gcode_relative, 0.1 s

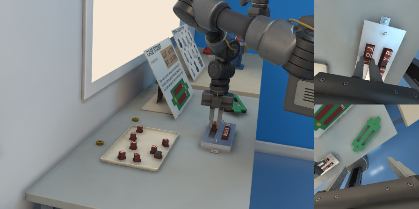R 466 -342 332, 0 0 -100, 0 -100 0, 110. L 416 26 44, 0 0 -100, -93 -38 0, 15. Camera -222 1287 561, 55 -77 -31, -80 -60 7

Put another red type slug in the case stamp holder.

T2 G91 G1 X0.1 Y-0.1 Z-1.6 A0.0 B0.0 C0.0 S10.1
